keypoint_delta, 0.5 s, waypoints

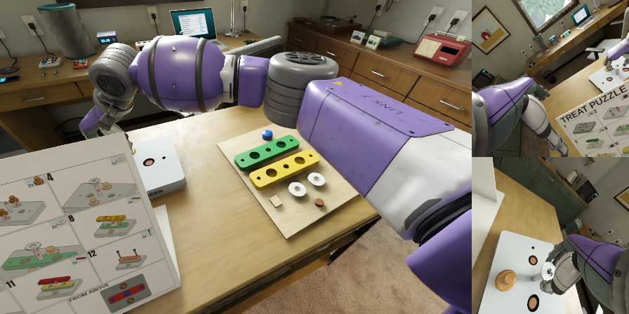R -292 331 355, 3 99 14, -99 2 12, 38, tips 15 20 125, 24 72 125, 7 73 125, -10 43 56. L -512 93 44, 0 100 0, 46 0 -89, 96, tips 15 12 123, 21 -106 124, 4 -106 125, -13 -107 122. Base. Head -27 45. Camera 440, 0 71 70, 100 0 0

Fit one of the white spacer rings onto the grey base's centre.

R500505501485500501516499498t501508499i499496499m500497499r500499500
